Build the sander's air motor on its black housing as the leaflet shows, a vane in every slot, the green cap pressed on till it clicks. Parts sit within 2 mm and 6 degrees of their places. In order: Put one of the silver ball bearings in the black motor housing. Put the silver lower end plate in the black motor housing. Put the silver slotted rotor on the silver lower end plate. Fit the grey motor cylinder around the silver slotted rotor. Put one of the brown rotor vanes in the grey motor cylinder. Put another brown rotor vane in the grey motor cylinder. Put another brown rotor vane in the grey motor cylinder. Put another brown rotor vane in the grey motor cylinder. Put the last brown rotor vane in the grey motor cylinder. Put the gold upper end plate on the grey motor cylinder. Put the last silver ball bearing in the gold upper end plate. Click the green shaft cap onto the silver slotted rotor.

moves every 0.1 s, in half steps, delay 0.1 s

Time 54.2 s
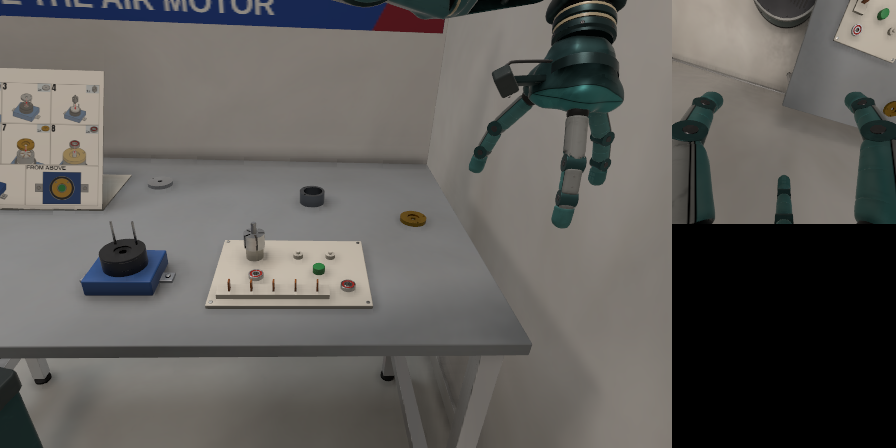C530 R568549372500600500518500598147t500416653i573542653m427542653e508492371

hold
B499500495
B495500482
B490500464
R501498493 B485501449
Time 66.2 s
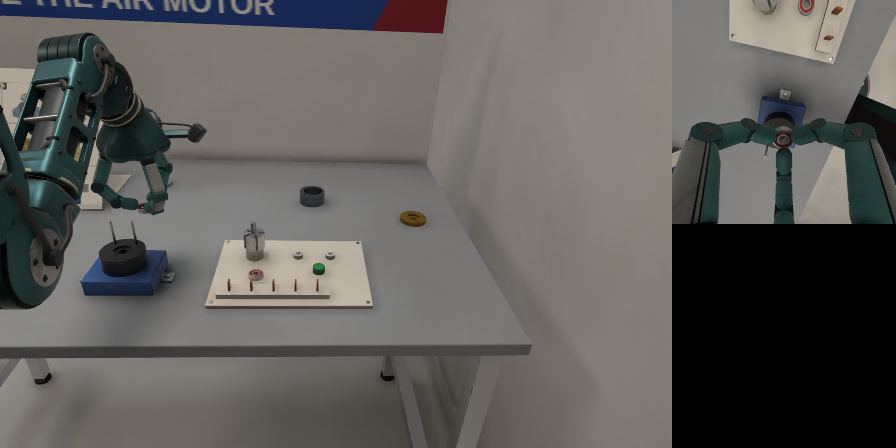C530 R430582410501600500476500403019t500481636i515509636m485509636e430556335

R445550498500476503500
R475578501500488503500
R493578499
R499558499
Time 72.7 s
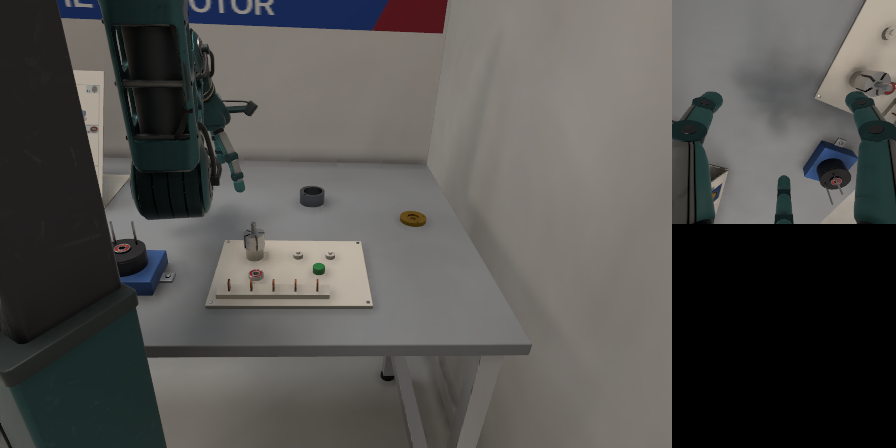C530 R446586455500600499490499400147t500416652i574542653m427542652e455556377

hold
hold
hold
hold
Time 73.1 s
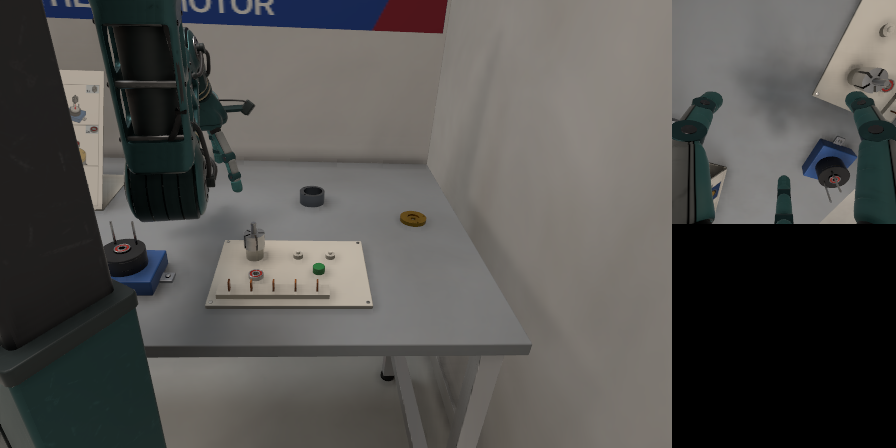C530 R445585453500600500490500400147t500416652i574542653m427542652e455556377

hold
hold
R491492519500498500500t500503500i498499500m501499500
R485488543500494500500t500508500i493496500m506496500
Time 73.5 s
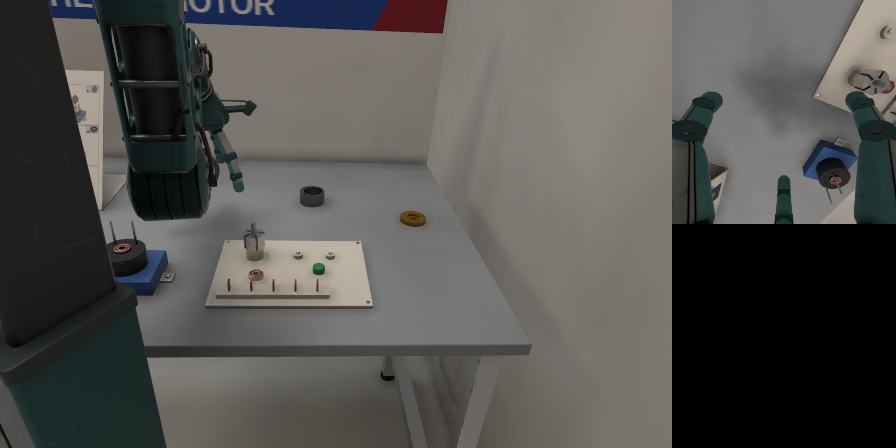C530 R445585455500600500491500400147t500416652i573542653m427542653e455555379

R477494566500492500500t500512500i490494500m510494500
R472504578500492500500t500511500i491495499m510494500
R465508579500492500500t500508500i491495499m509495500
R459510574500492500500t500505500i491495500m510494500
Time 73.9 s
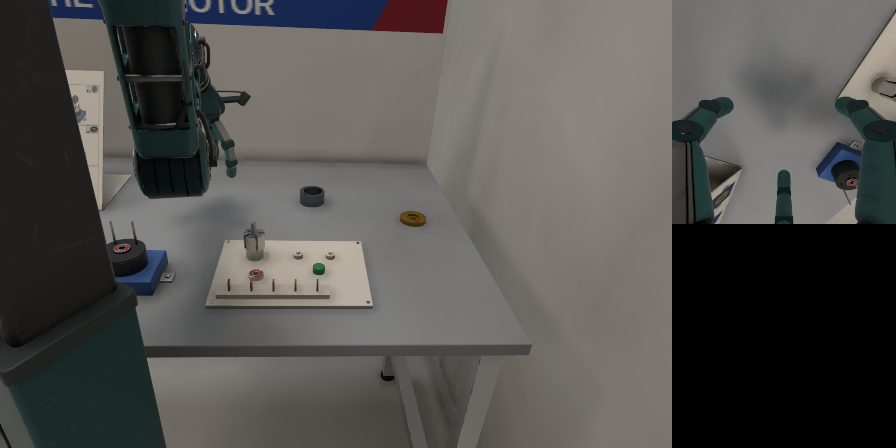C530 R440585470500600499496499400123t500430653i561535653m439535653e452553393

R456512571503492500500t500504500i490494500m510494500
R453514569503494500500t500505500i490494500m510494500
R449516567501494501500t500507500i490494500m510494500
R445516566501492501500t500508500i490494500m510494500
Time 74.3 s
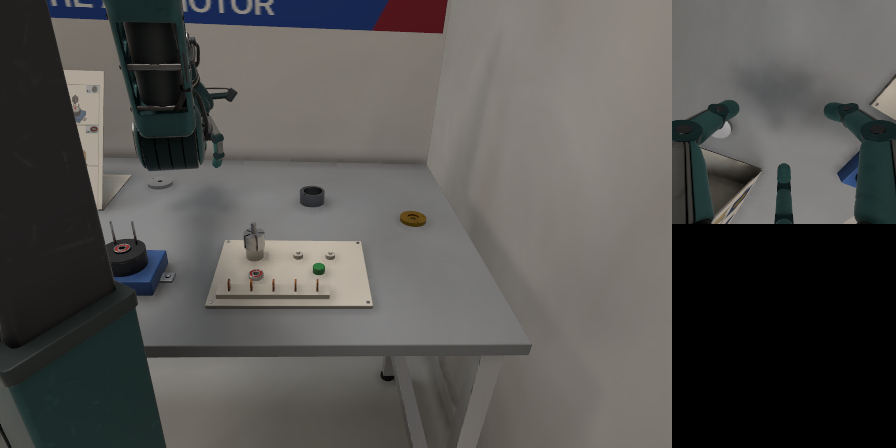C530 R431587483500600499501499400104t500435653i550529653m450529653e448550403

R442518561501492501500t500509500i490494500m510494500
R439520555503494500500t500509500i490494500m510494500
R437522551503494500500t500509500i496497500m504497500
R434524548501492501500t500508500i496498500m504498500
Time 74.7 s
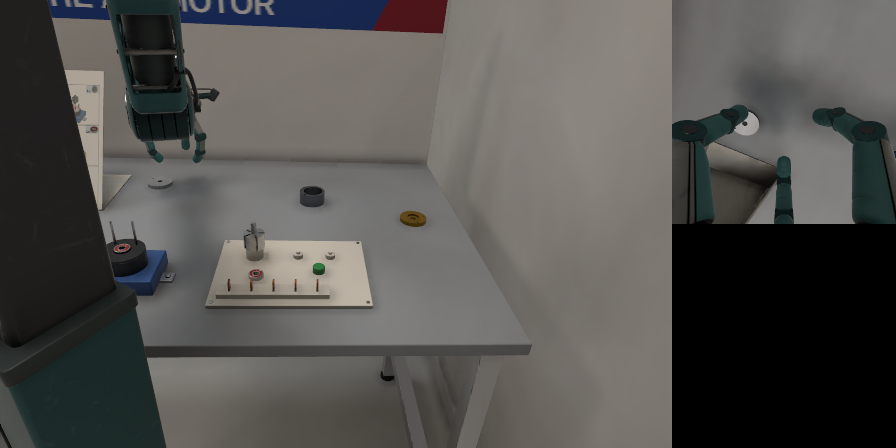C530 R419592496501600499506499400078t500446653i539522653m462522653e442544415

R435524544501492501500t500510500
R439526539501494501500t500502499i495497499m505497499
R453526528503494500500t500504499i491495498m509495498
R470522516t500504500i499500500m500500499
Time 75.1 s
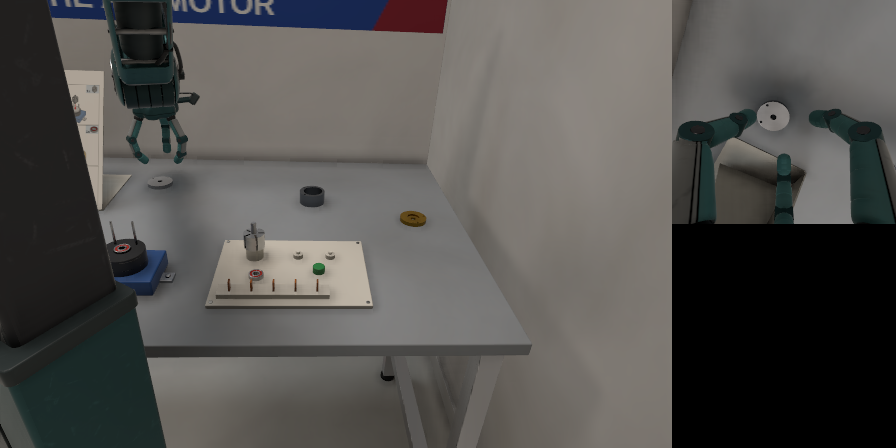C530 R406597505500600499511499401067t500454652i535520652m465520652e434535426

R485514505t500505500i498499500m502499500
R496504502501500501500t500502500i504502501m495503501
Rm497502501
hold
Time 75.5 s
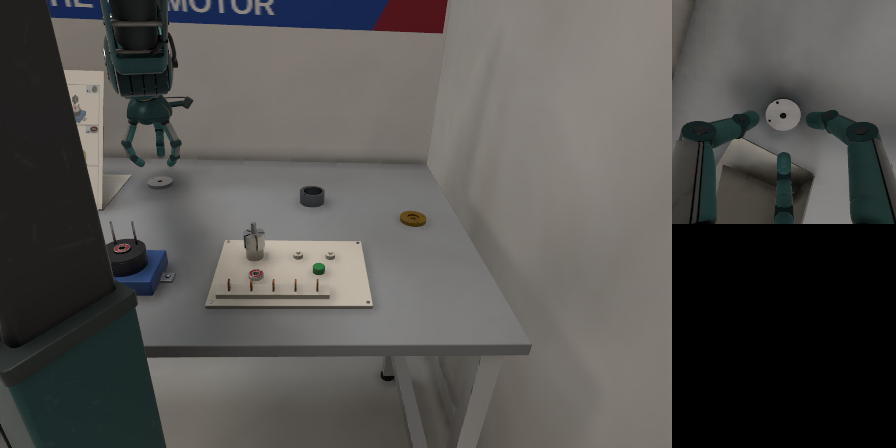C530 R403599506500600500513500401062t500459652i534519652m466520652e431531429

R500502500
R500510500e500510500
R500526500e500526500
R501538499e500540500
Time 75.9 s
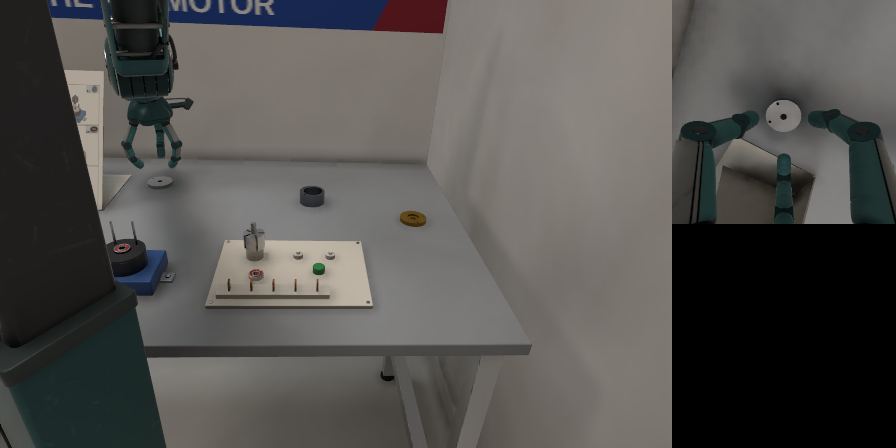C530 R403601506500600500513500401065t500459652i535520652m465520653e431532429

R501536501e500540500
R501526501e500530500
hold
hold
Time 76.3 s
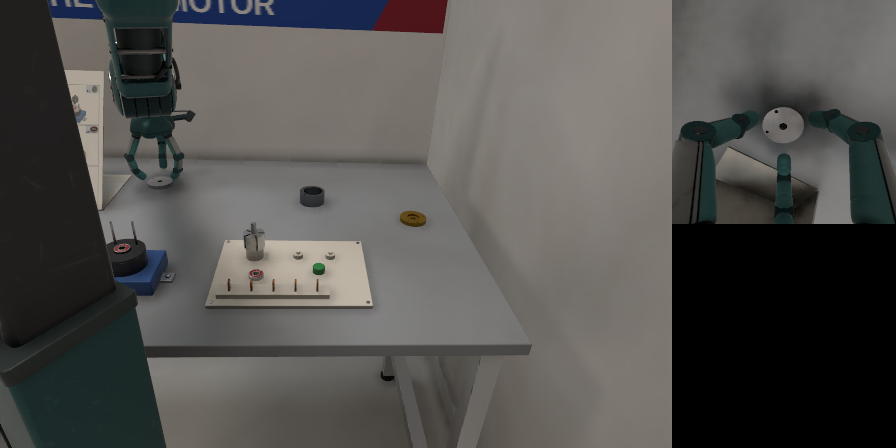C530 R403608506500600500513500401065t500459652i535520652m464520653e431539429

hold
hold
hold
R497508500500496500500
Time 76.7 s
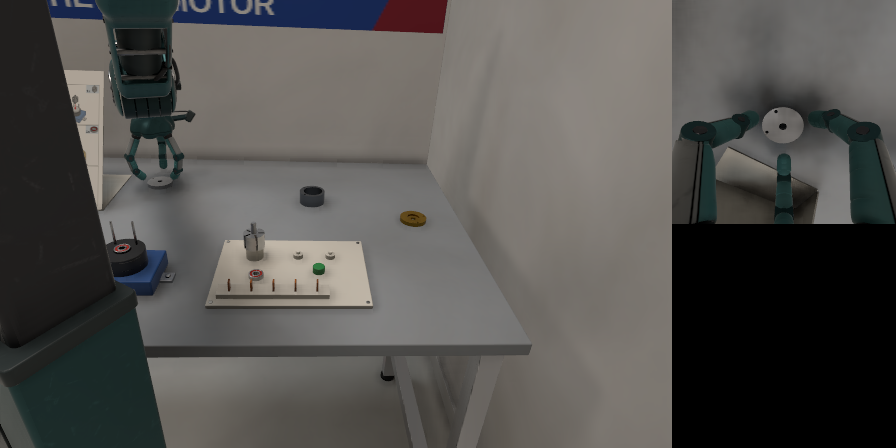C530 R403607506500600500513500401065t500459652i535520652m464520653e431539429

R496514499500492500500
R497520497
R499522499499496501500
R499518499
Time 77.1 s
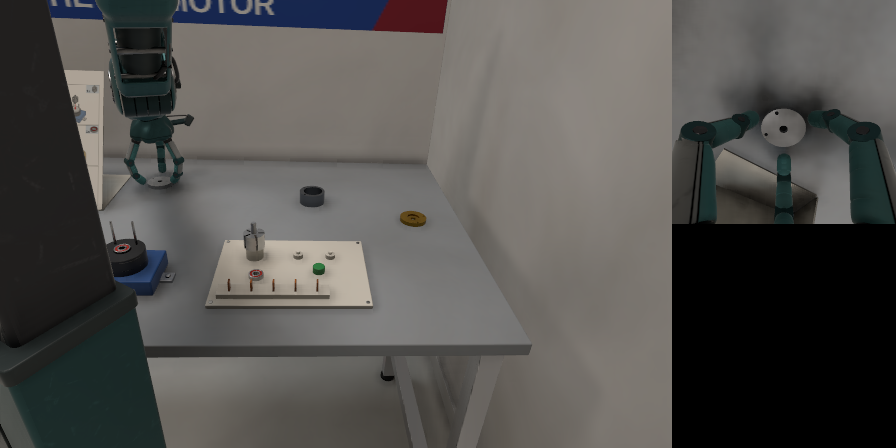C530 R402611506500600500516500401065t500459652i535520652m464521653e431539429

R500510500500500500500
hold
R500502500
hold
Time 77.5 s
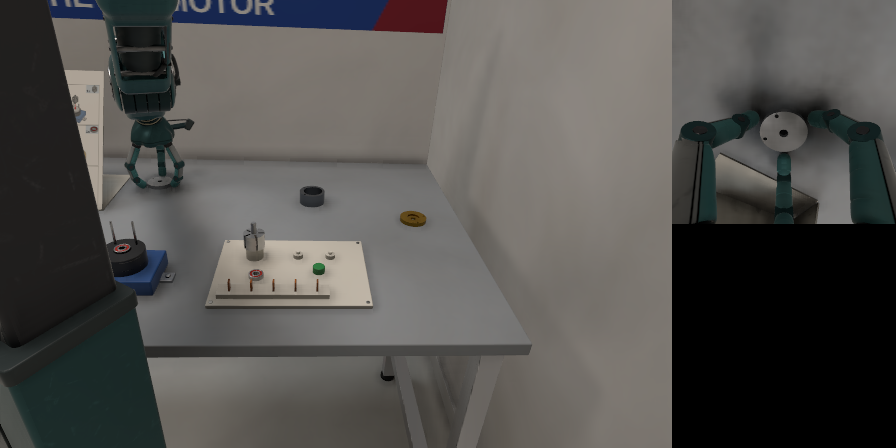C530 R402613506500600500517500401065t500459652i535520652m464521653e431538430

Rt500504500i496498500m504497500
hold
Rt500504500i496498500m504497500
Rt500504500i496498500m504497500
Rt500504500i496498500m504497500
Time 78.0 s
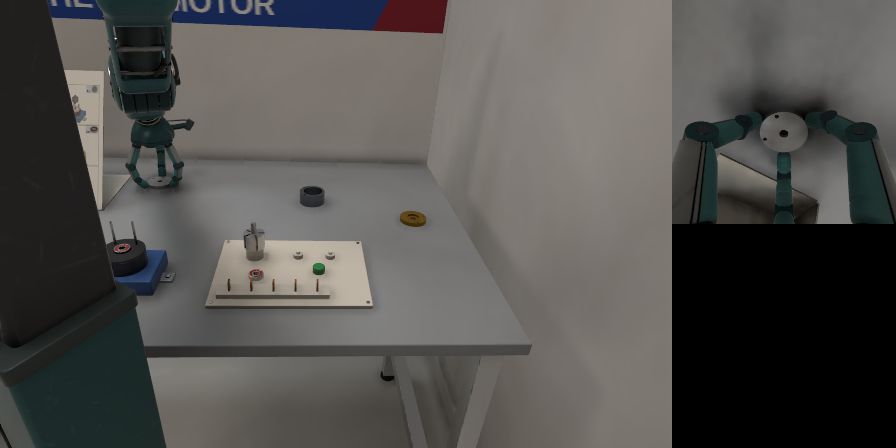C530 R402613506500600500517500401056t500463652i531518652m468518653e431538430

Rt500504500i499500500m501500500
Rt500506499i490494497m510494497
Rt500515495i480488491m521488491
Rt500521492i472484486m529483486
Rm527484487
Rt500512496i481489492m519489491
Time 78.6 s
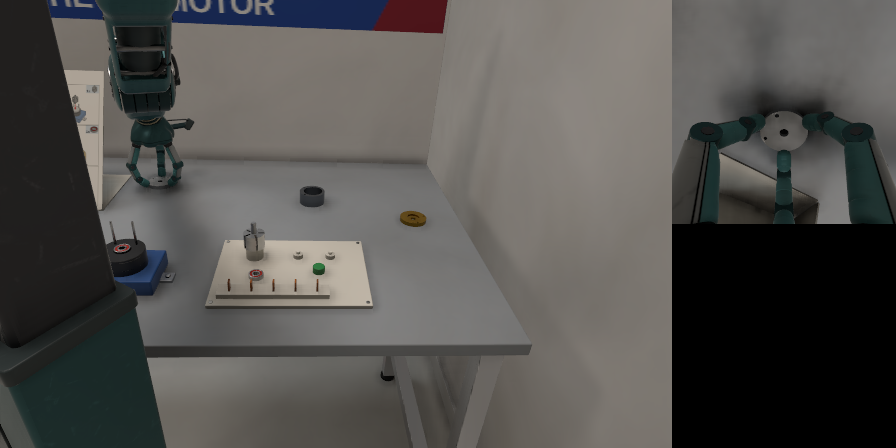C530 R402612506500600500517500401041t500471650i525514650m475514651e431538430

Rt500514495i480488491m521488490
R501508499500500500500t500515494i478488490m522488489
hold
hold
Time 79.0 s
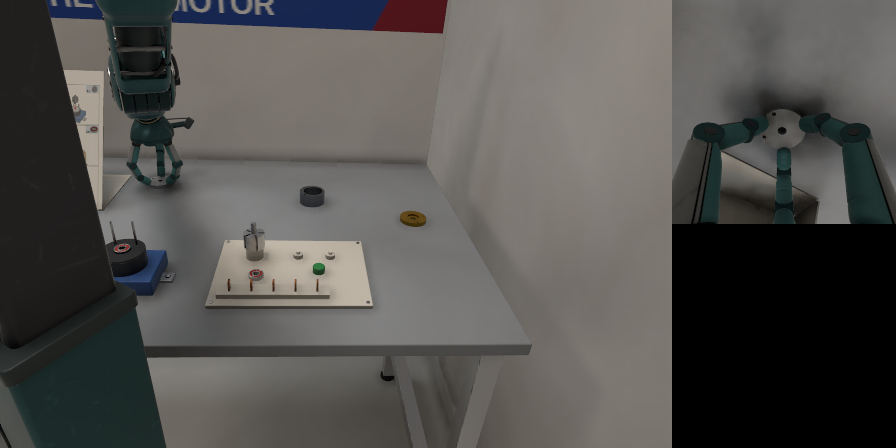C530 R402612506500600500517500401041t500471651i525514650m475514651e431538430

R501504499
R501492499e501486499
R501474499e501468499
R500452500e501458499
R501442499e501460496
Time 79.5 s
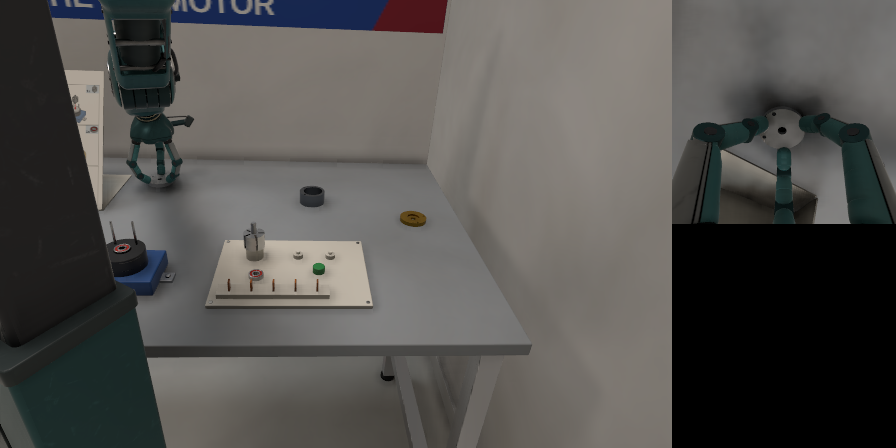C530 R402608506500600500517500401041t500471651i525514651m475514651e431533430

R501446499e501458499
R500452500e500456500
R500458500e499456501
R499458501e499456501
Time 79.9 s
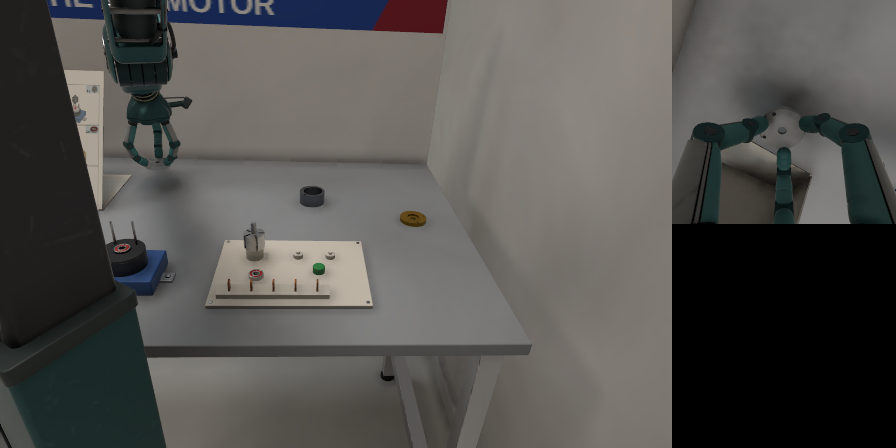C530 R402597506500600500517500401041t500471651i525514651m475514651e431524429

R500466500e499454504
R500480500e499464504
hold
hold
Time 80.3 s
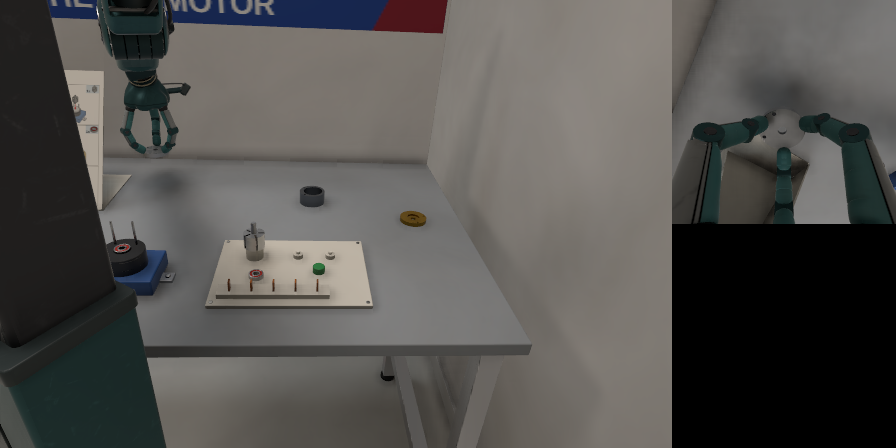C530 R402592506500600500517500401041t500470651i525514651m475514651e431517430

hold
hold
R509490484500502500500
R518480462500504500500
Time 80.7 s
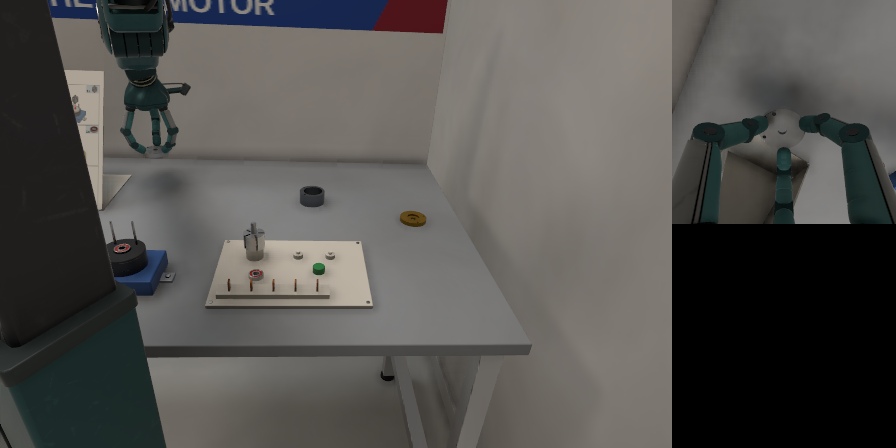C530 R402591506500600500517500401041t500470651i525514651m475514651e432519428

R530478438500504500500
R537478418500506500500
R541480405
R539484401499506499500
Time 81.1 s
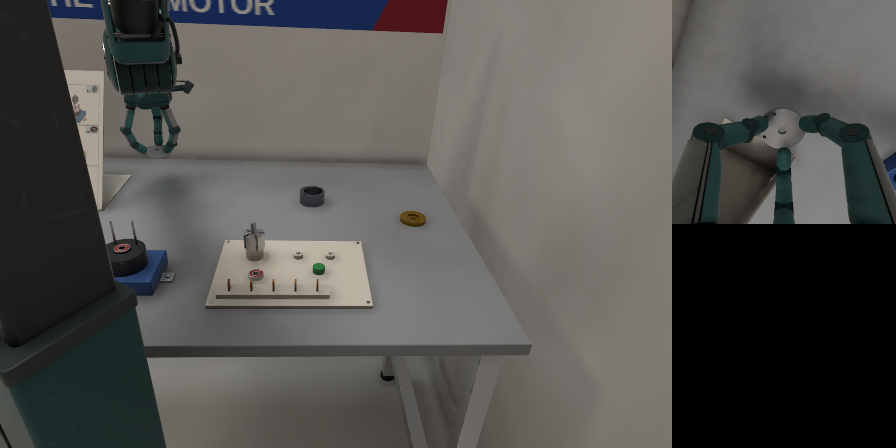C530 R409587492500600501513501401041t500470651i525514651m475514651e439533411

R535488399499506499500
R531488398497506500500
R528490395497506500500
R525492396499506499500
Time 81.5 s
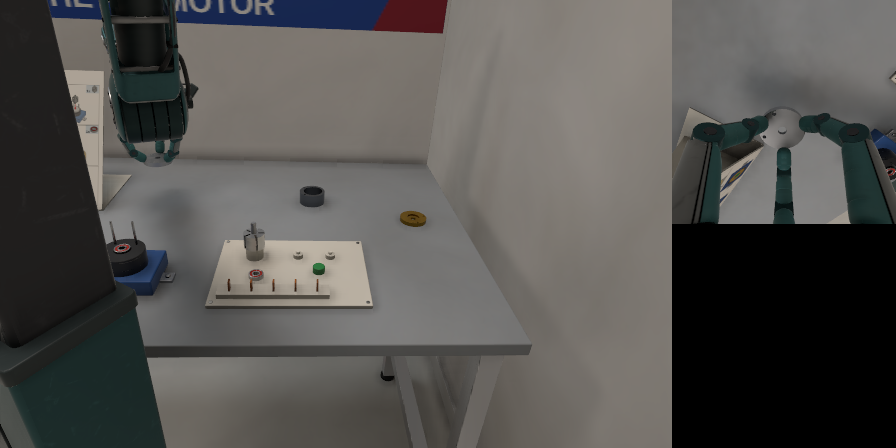C530 R415584473499600501509501400041t500470651i525514651m475514651e445539396

R522492396499506499500
R518492394
R514496393497504500500
R509498392497506500500
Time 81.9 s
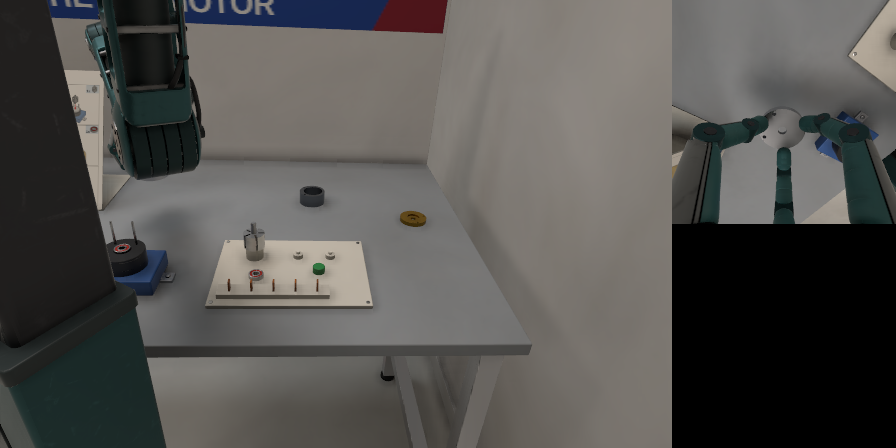C530 R420582451500600501506501400041t500470651i525514651m475514651e453543378

R507498392499506499500
R504498392499506499500
R500502394499506499500
R497506397497506500500
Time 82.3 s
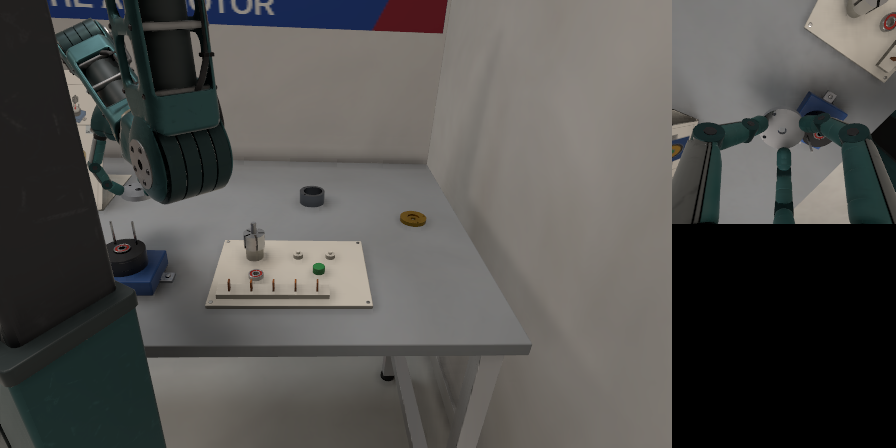C530 R421582425500600501501501400041t500470651i525514651m475514651e469541363

R495510417499504501500
R495514444499504501500
R496512469
hold
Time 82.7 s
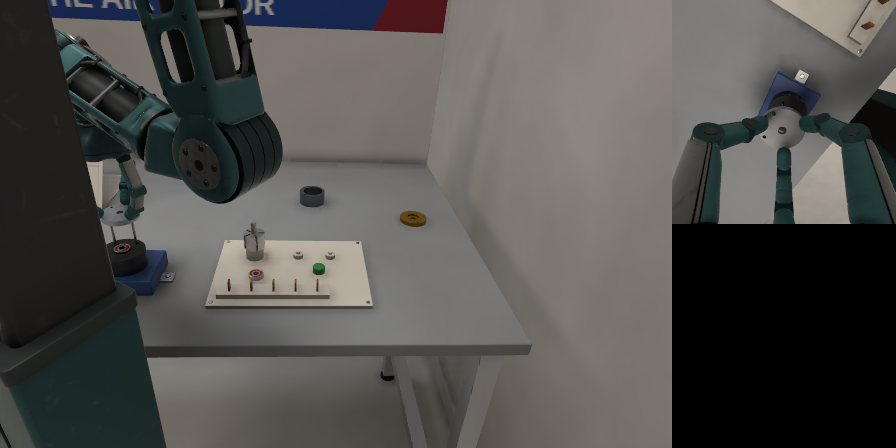C530 R420584410500600501498501400041t500470651i525514651m475514651e478539363

R499502499499500499500
hold
hold
R497502500499504499500
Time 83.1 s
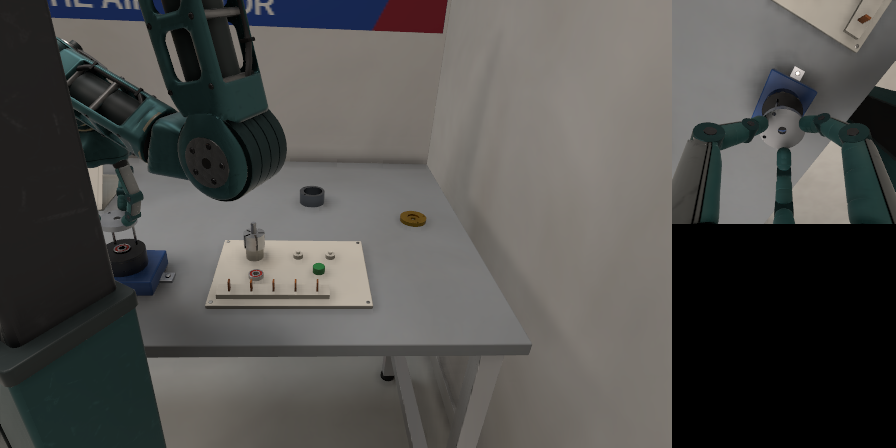C530 R420584409500600500497500400041t500470651i525514651m475514651e478539364

R496506499499510499500
R496506499
R500506500500504500500
R500504500
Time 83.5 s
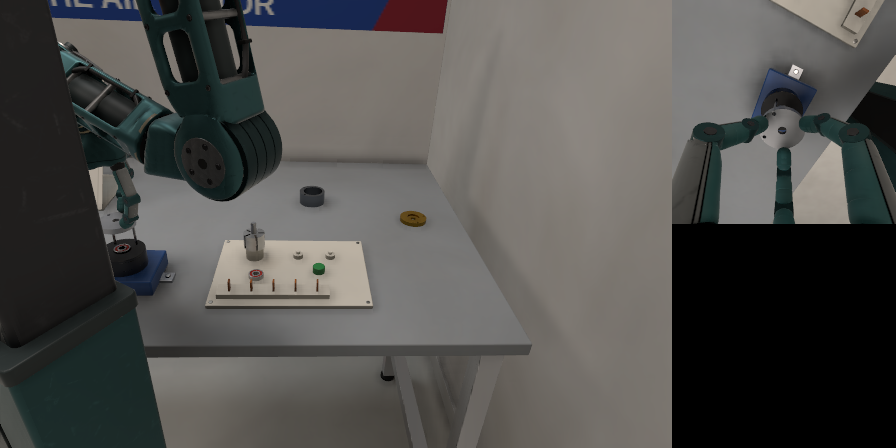C530 R419585409501600499493500400041t500470651i525514651m475514651e477540365

R500504500
R500504500
R500506500
hold
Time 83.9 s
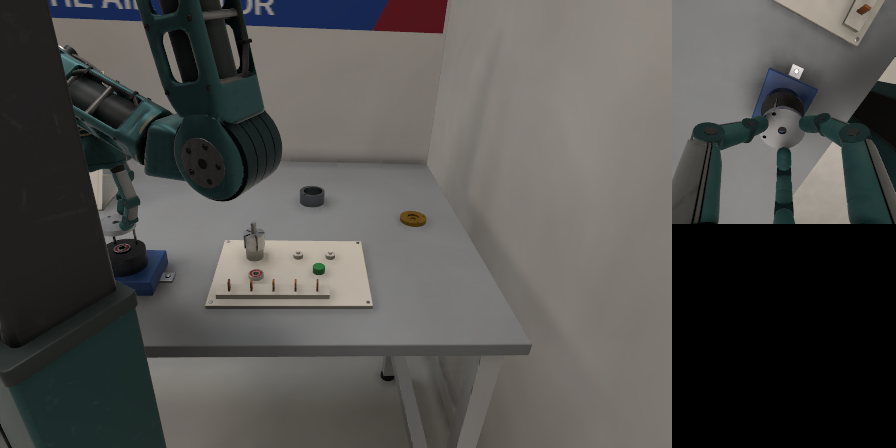C530 R419586409500600500492500400041t500470651i525514651m475514651e477540365

hold
hold
R500508500
R500518500
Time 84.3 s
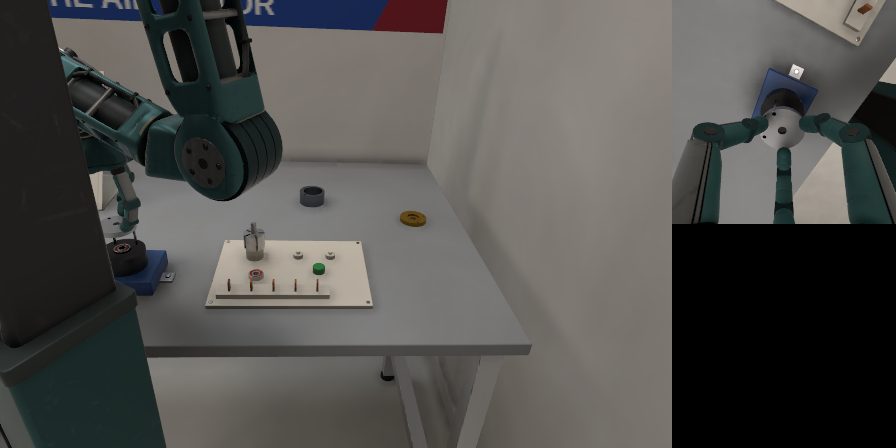C530 R419587409501600500492500400041t500470651i525514651m475514651e477539365

R500524500
R500524500
R500522500
R500520500
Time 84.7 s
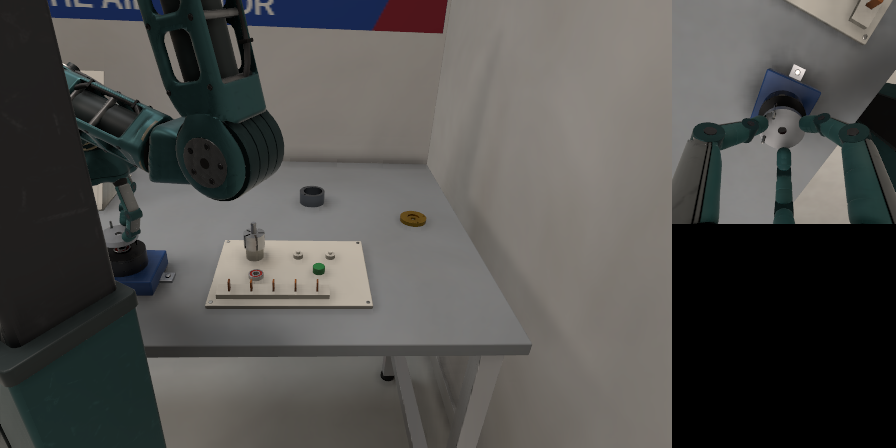C530 R419592409501600500492500400041t500470651i525514651m475514651e478539364

R500520500
R500520500
R500516500
hold
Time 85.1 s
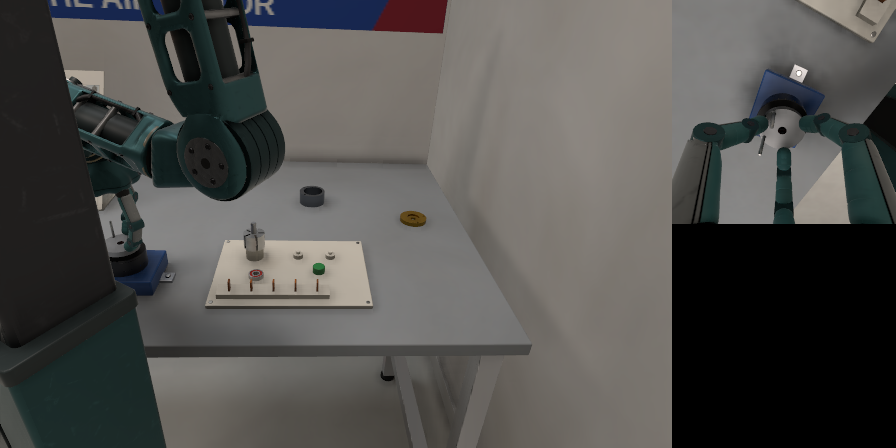C530 R419596409501600500492500400041t500470651i525515651m475514651e478539364

R500508500
Rt500515494
Rt500509496i485491493m515491493
Rt500499500i498499499m502499499
Rt500491501i508504501m492504501
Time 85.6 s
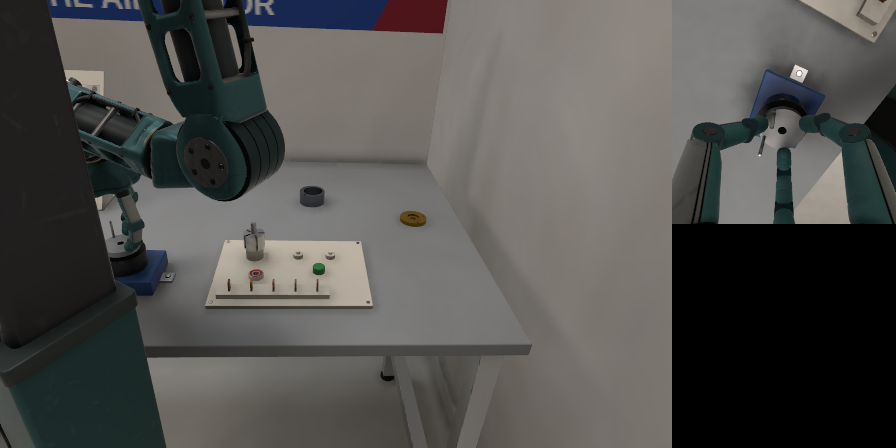C530 R419596409501600500492500400042t500470650i525515651m475515651e478539364

Rt500490502i510506502m490506501
Rt500489503i511507503m490506502
Rm495503501
Rt500499500i501501500m499501500
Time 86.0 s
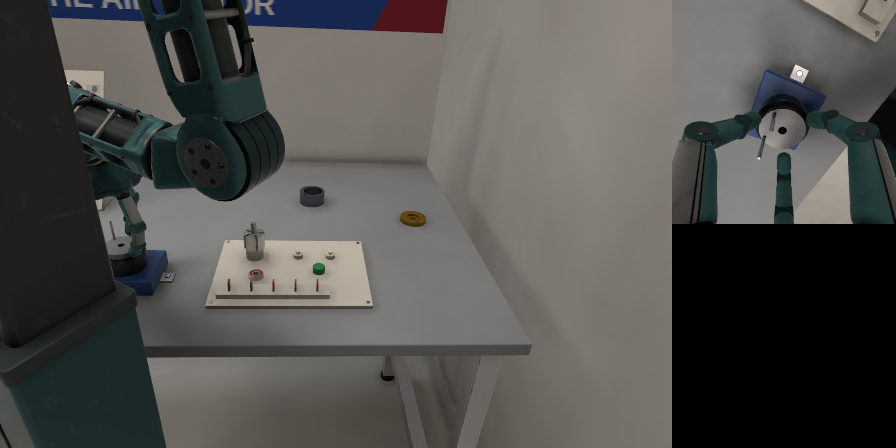C530 R419597409501600500492500400063t500460653i535520653m466520652e478539364

hold
Rt500502500
Rt500501500i499499500
hold
hold
